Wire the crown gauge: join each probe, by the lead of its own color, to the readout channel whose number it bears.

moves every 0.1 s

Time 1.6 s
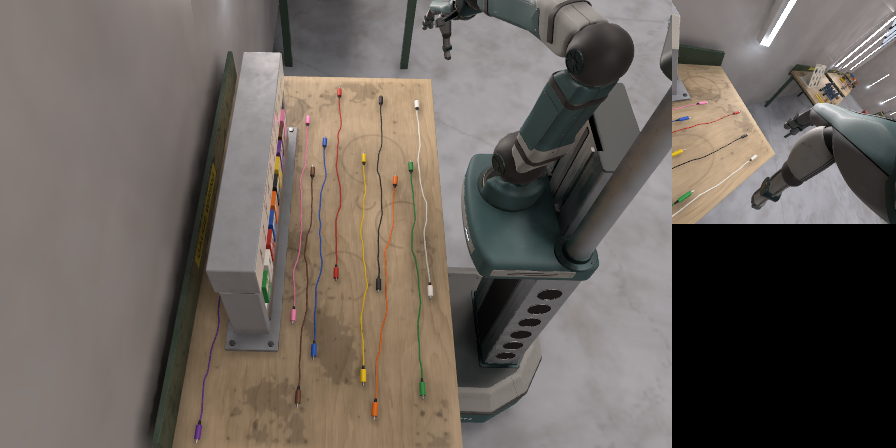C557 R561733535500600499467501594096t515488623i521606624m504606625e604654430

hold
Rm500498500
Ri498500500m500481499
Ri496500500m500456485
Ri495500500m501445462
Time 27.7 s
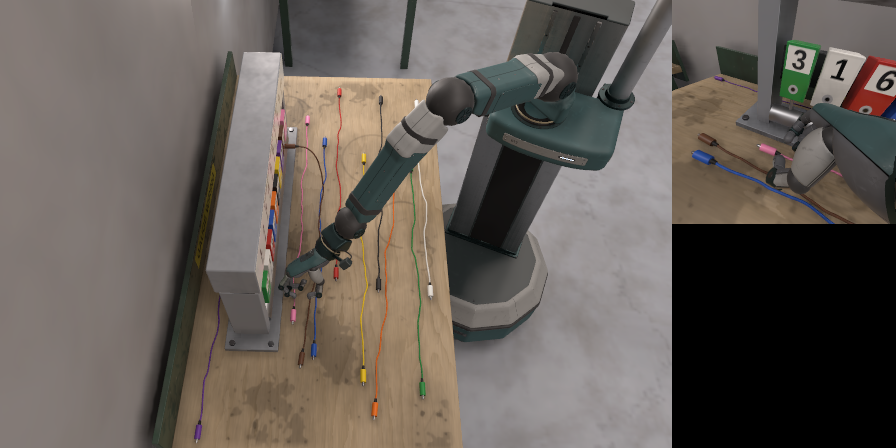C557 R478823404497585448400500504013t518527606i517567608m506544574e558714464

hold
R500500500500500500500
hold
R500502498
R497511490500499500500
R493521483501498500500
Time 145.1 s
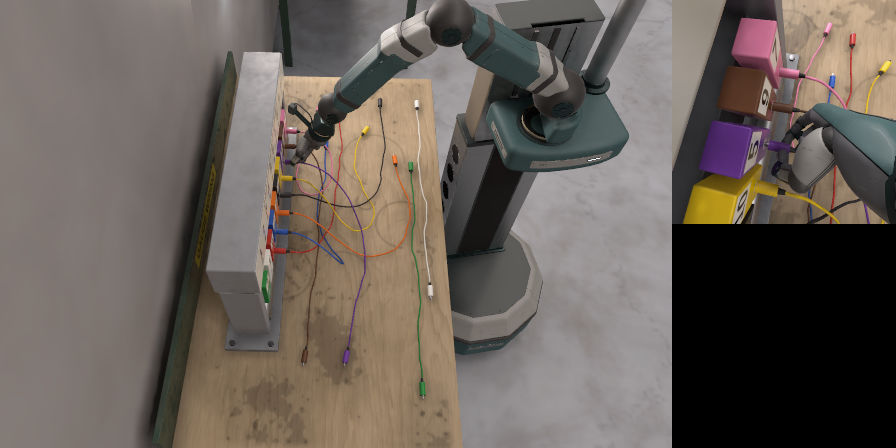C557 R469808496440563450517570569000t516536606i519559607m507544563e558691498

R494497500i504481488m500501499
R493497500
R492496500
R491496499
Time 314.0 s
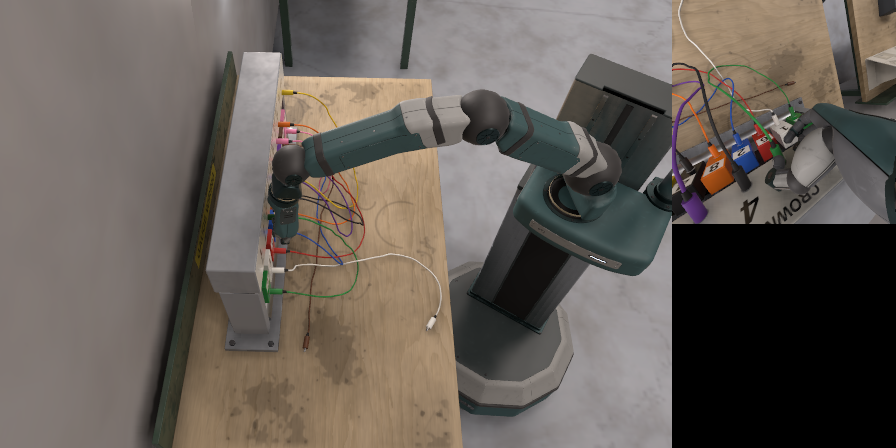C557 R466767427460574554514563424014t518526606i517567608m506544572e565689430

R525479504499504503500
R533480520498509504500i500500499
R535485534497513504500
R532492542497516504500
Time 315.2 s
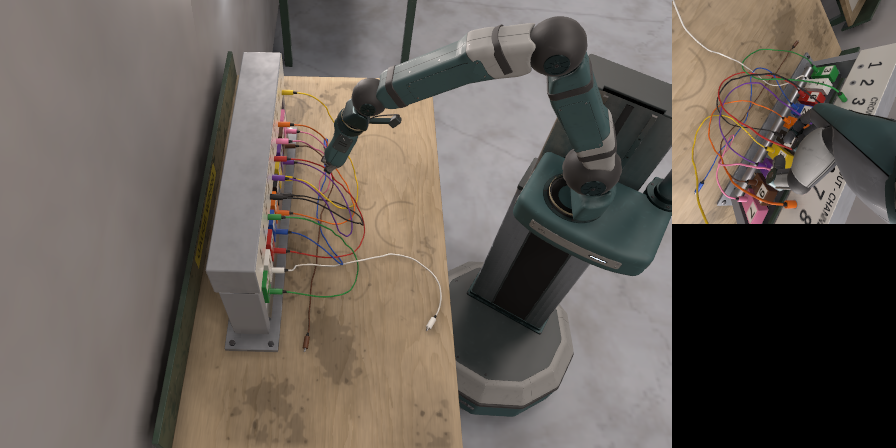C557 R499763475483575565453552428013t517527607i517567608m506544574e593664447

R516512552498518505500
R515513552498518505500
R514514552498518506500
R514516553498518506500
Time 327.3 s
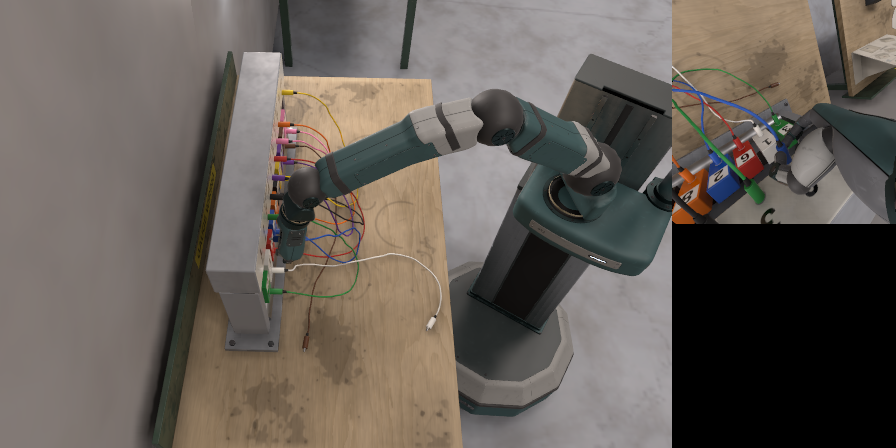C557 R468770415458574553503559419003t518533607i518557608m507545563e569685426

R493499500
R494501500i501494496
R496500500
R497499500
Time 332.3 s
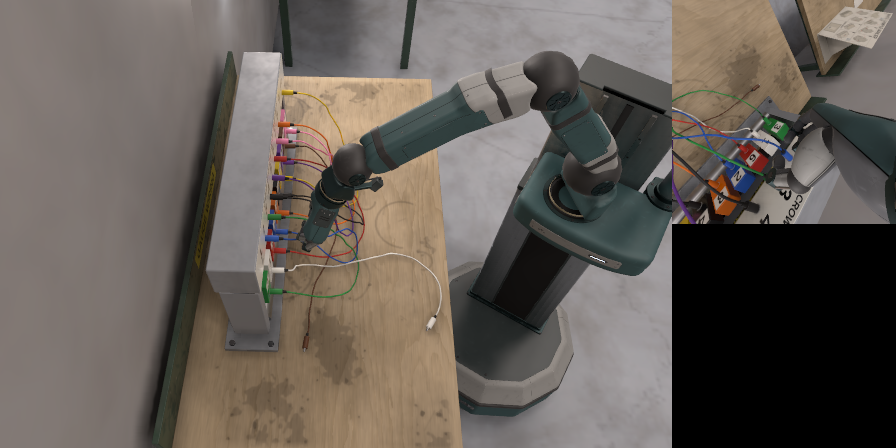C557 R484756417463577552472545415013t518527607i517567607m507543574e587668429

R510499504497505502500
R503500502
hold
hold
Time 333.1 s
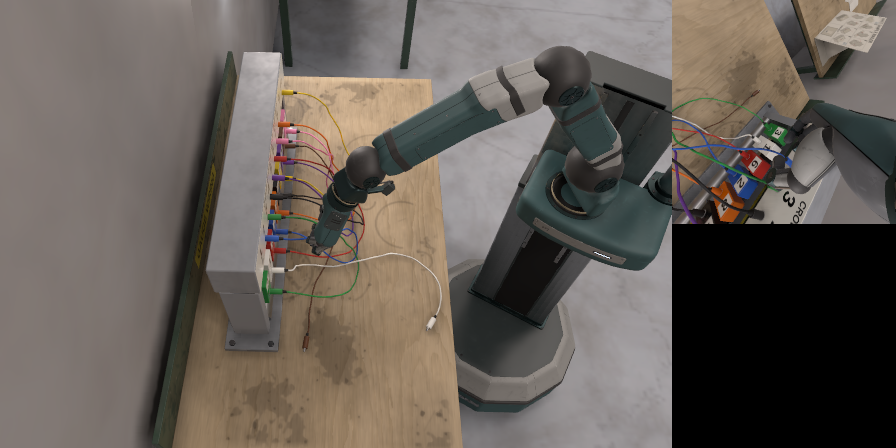C557 R490757413461577550474543414013t518527607i517567607m507543574e593666431

B458498555
B457498557
R499501499500499500500 B463498551
B474499534
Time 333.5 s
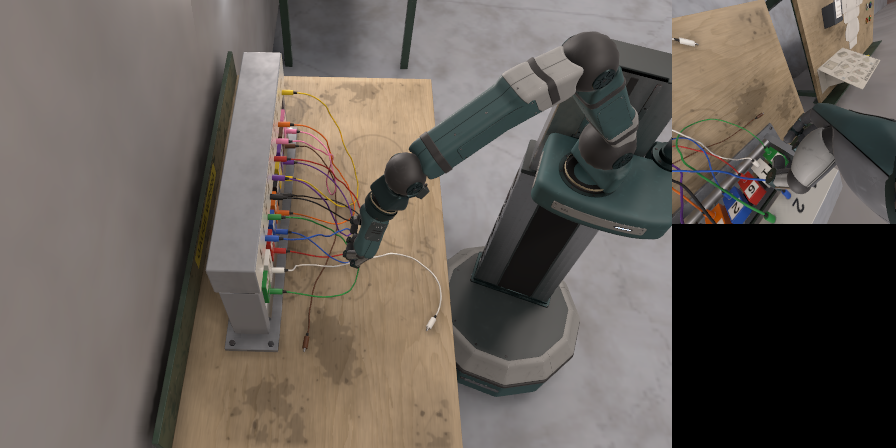C557 R507756405453577543488543410013t518527607i517567607m507543574e605666439

R499501499500500500500 B488500514
R498501499
R498501499
hold
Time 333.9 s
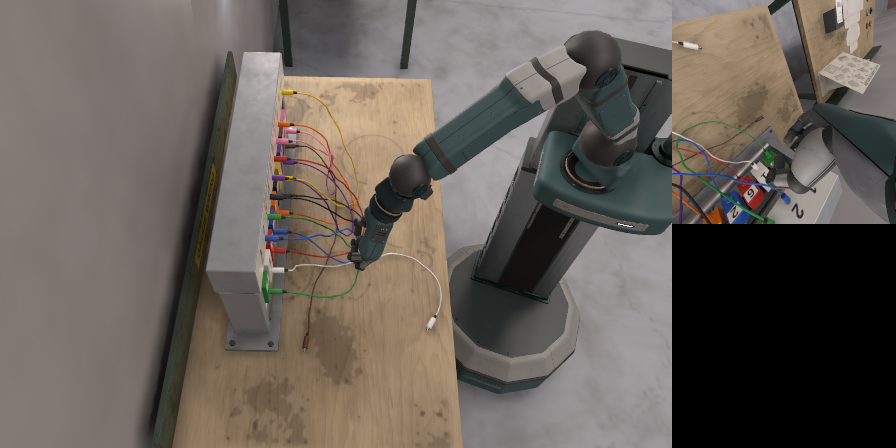C557 R508757405453577543488543410013t518527607i517567607m507543574e607666440

hold
hold
hold
R504504499498503500500t499497499i499503500
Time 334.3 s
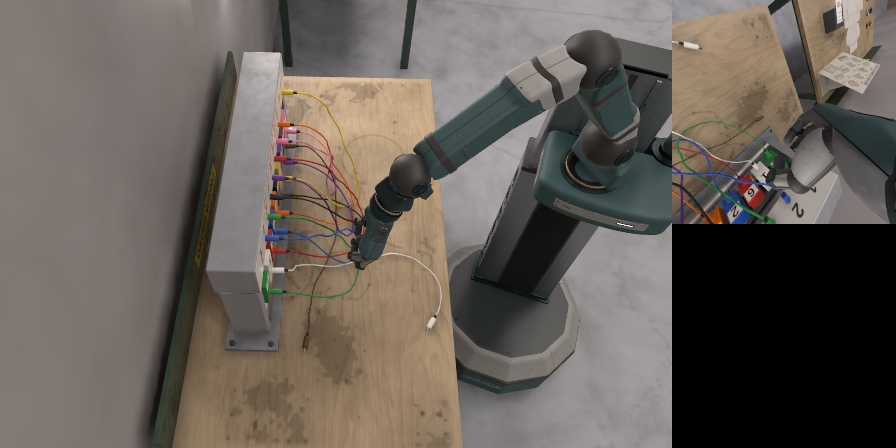C557 R508757405453577543488543410013t518527607i517567607m507543574e607666440

R508508499495507500500
R512513499492512500500
R515517498490515499500t500499500
R517519497489516499500
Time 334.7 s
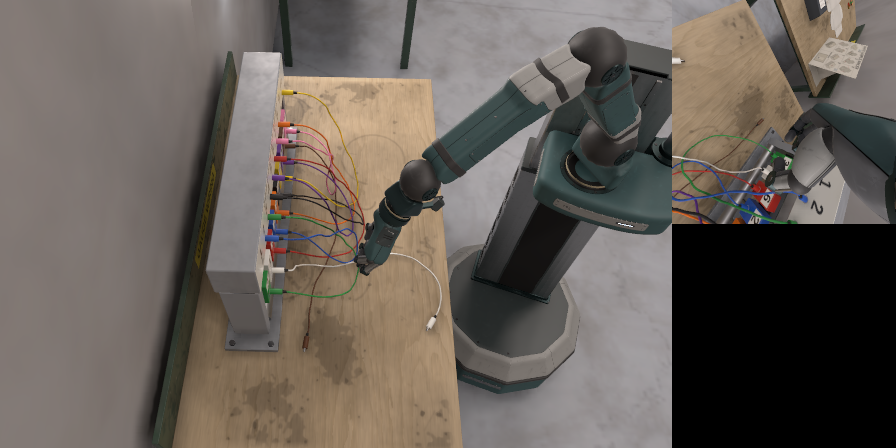C557 R514763404461583541472532410018t517524606i517570608m507543574e609665441

R517520497489515499500
R517520498489515499500
R517519498488516499500
R517518497488516498500
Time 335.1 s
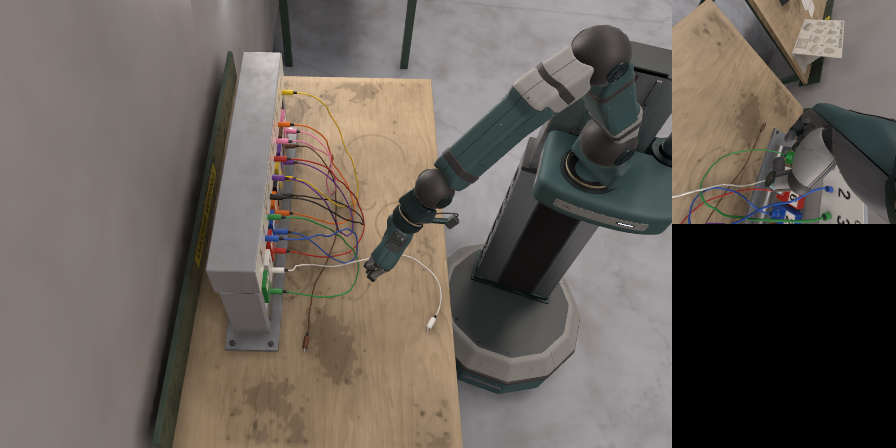C557 R521772403471590534451517414018t517524606i517570608m507543574e610664441

R517519497488515498500
R517520497488514498500
R517519498488514498500
R518519498487514498500
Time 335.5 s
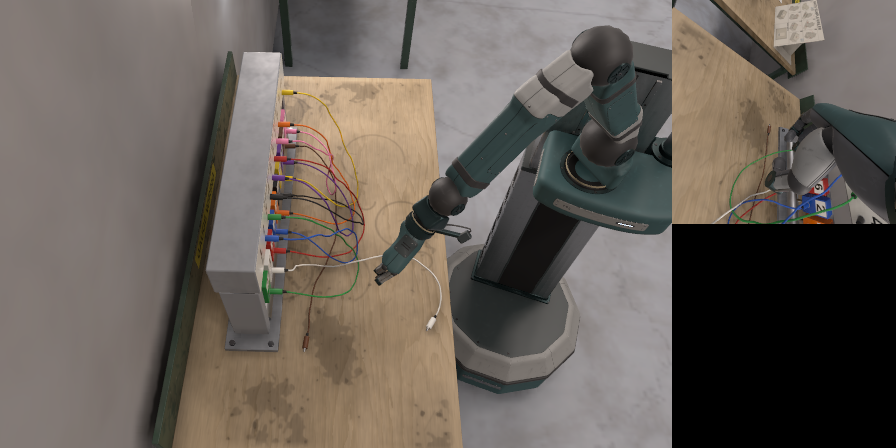C557 R529780402480595523434505425018t517524606i517570608m507543574e611664440

R518519497487514498500
R517520497487514498500
R517520498487514498500
R517520498487514497500
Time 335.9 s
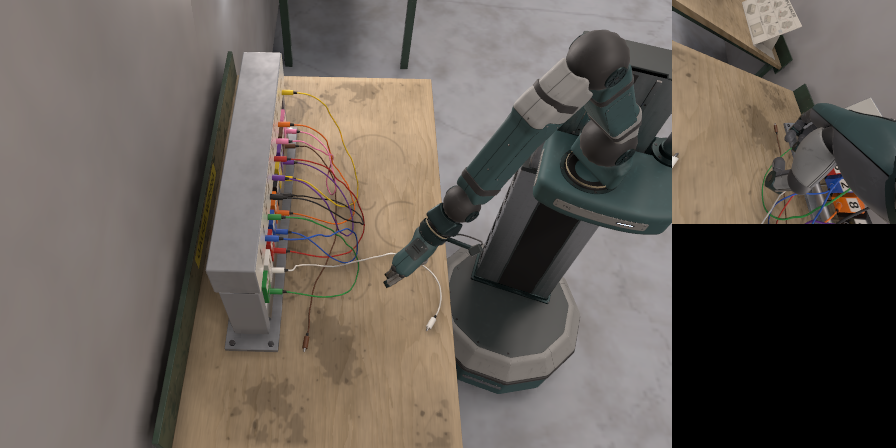C557 R537789400487599508420494441018t517524606i517570608m507543574e609665439

R517519498487514497500
R517519498486513497500
R518520498486513497500
R518520497486513497500
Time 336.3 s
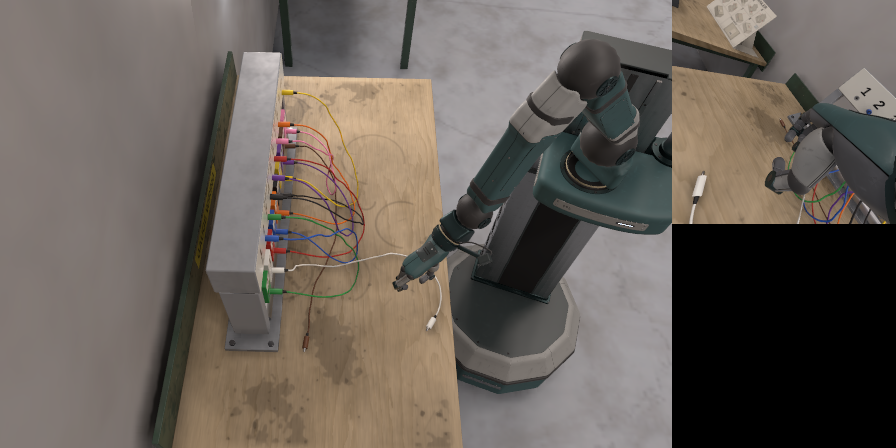C557 R544797399491599490409488460018t517524606i517570608m507543574e606667436

R518520497486512497500
R518520498486512497500
R518521498485512496500
R518521497485512496500
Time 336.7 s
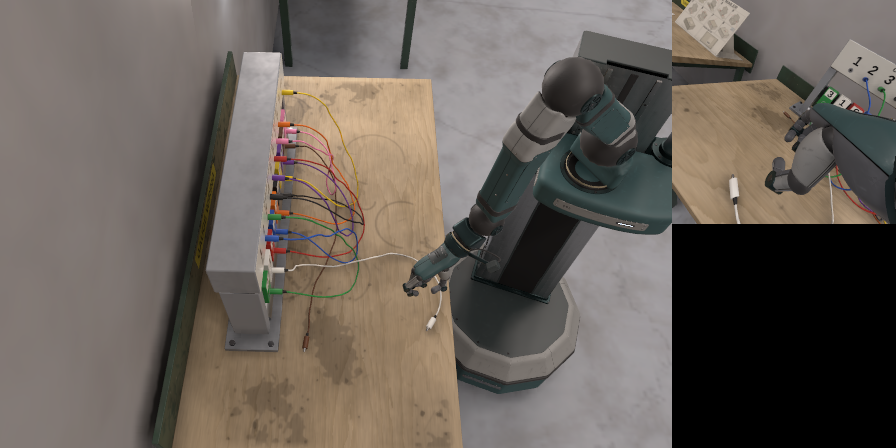C557 R552805397492595470403486480018t517524606i517570608m507543574e600673432

R518521497485511496500
R518520497485511496500
R518520498484511495500
R518521498484510495500
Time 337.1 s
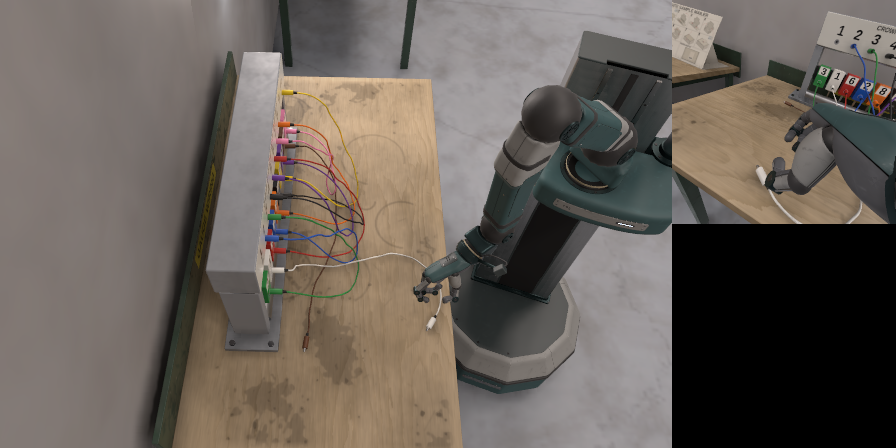C557 R558812396492588453401489497018t517524606i517570608m507543574e593683425

R518521497485510495500
R516518497486508495500
R513515498488507496500
R510512499491505497500
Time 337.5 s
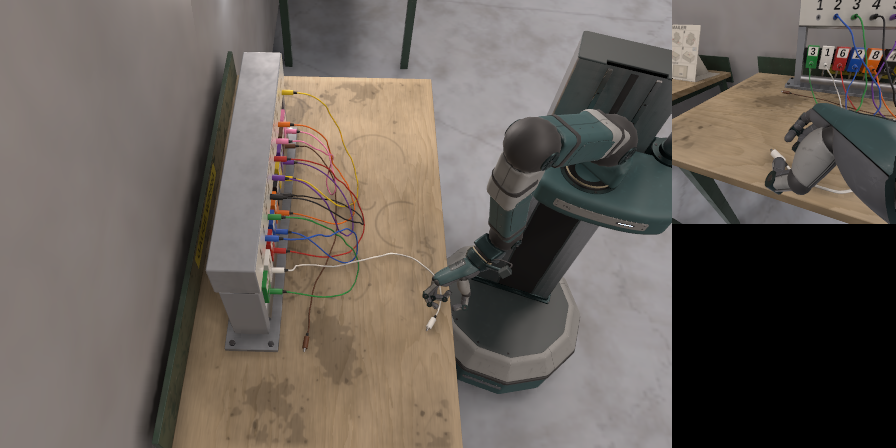C557 R565821394490577436401497512018t517524606i517570608m507543574e586695419

R507508499494503498500
R505505499496502499500
R503503499497501499500
hold
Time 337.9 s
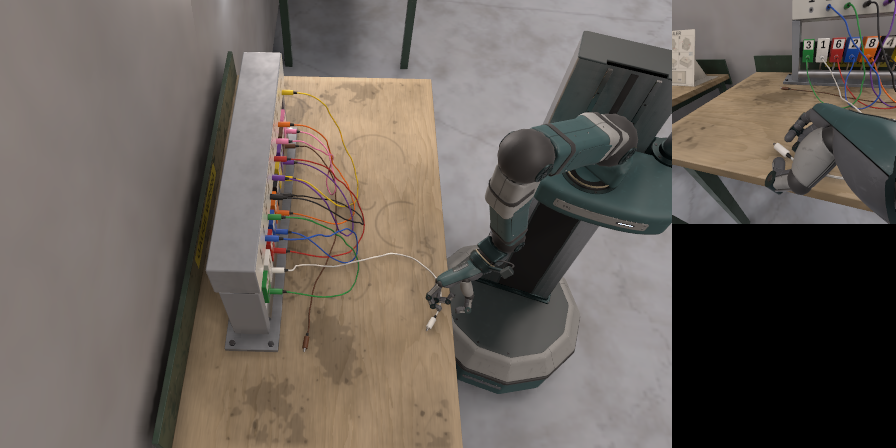C557 R567822393490573432401500515018t517524606i517570608m507543574e585700416

R500501500
hold
hold
R486511497501501500500
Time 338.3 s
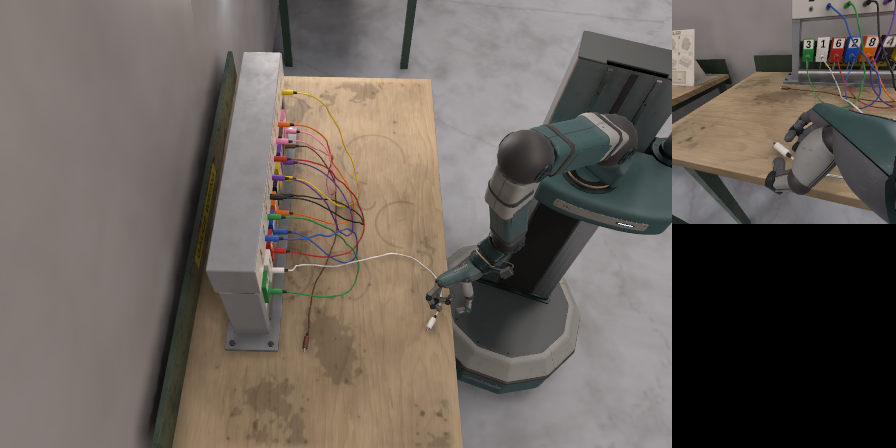C557 R567823393490573433401500515018t517524606i517570608m507543574e585700416

R474521494503501499500
R477525494
R488522497t501504500i501495500
R496517500
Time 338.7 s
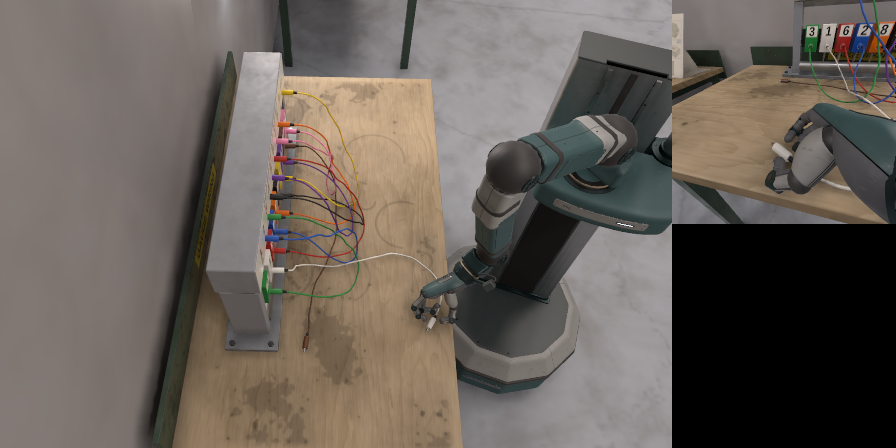C557 R559833391490575435401500516015t517526606i517568608m507543574e581708416

R499511501t500504500i500495500
R500507502500500500500i500495500
R499503501t500502500i501495500
Rt500502500i500495500
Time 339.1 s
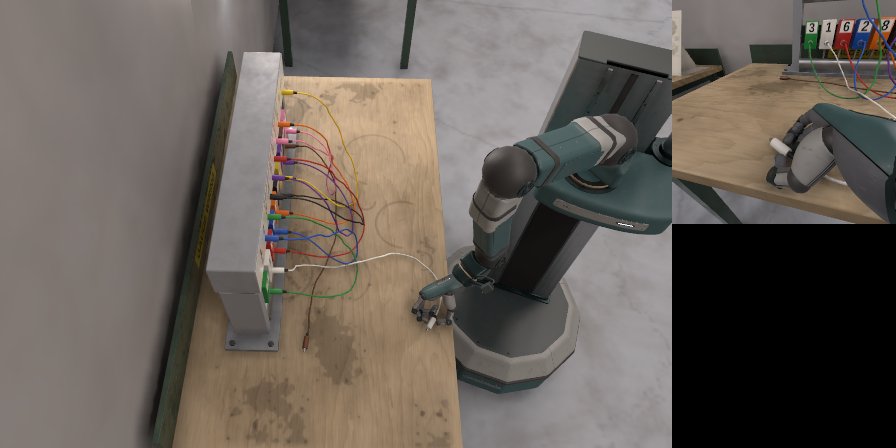C557 R559835391490575435401500516008t518529606i518562608m507543574e580711415

R500502500t500503500i501495500
Rt500503500i501495500
R501502500500500500500t500504500
Rt499500500i500500499
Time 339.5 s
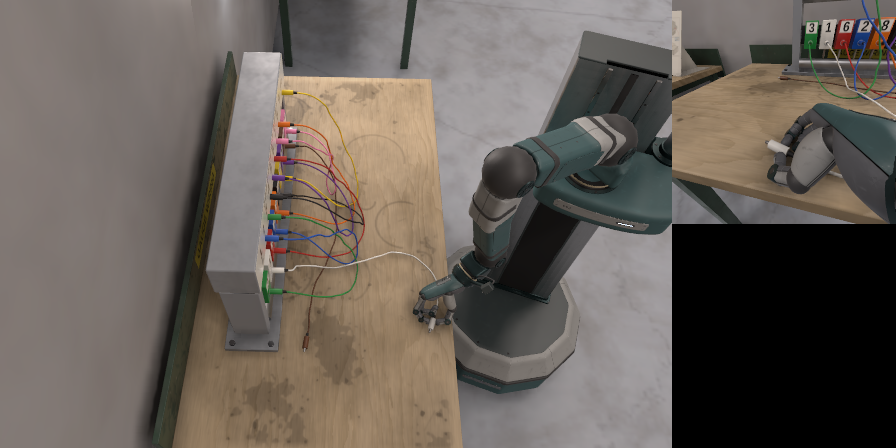C557 R559835391489575435401500516004t518531606i519558608m507543574e580711415

R500502500t500503499i500498498m500500497
Rt500505498i501495497
Rm500500497
Rt499505498i500494498m500500497
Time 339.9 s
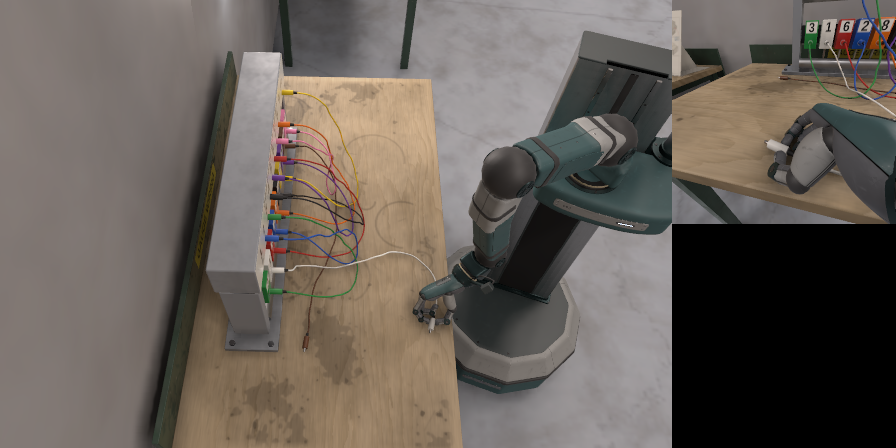C557 R559835392489575435401500516003t519533606i519558607m507544571e580711415

Rt499505498i500494498m500500497
Rt499506498m500500497
hold
Ri501493498m500500497
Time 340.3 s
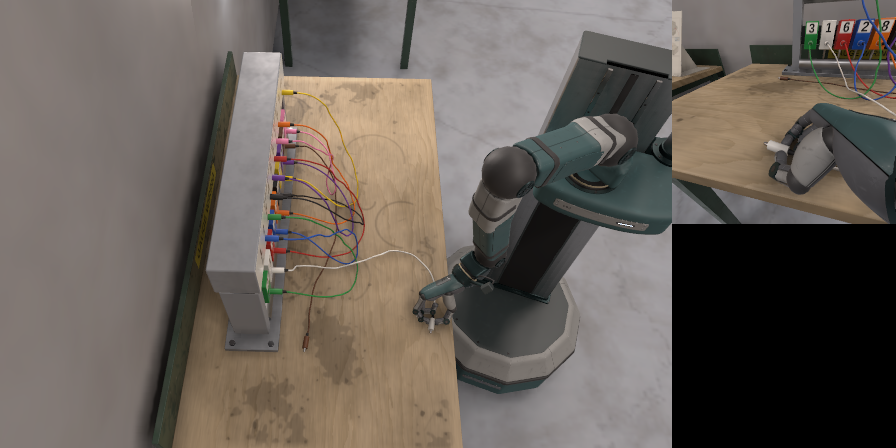C557 R559835391489575435401500516002t518534606i518558607m507544568e580711415

R501500500t501508496i502491496m500500497
R501497500t501510495i502489494m500500497
R501492500t501511495i502488494m500500497
R500485500499501499500t501508497i502491495m500501498
